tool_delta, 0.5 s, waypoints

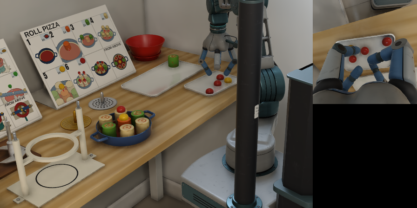R 196 752 1780, 0 100 1, -99 0 15, 42, tips 0 -31 158, 21 0 125, 0 30 158, -21 0 125. Camera 812, -2 44 90, 100 5 0

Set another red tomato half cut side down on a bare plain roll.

R500501538500500500500t500499499i500500500m500500500r500500500
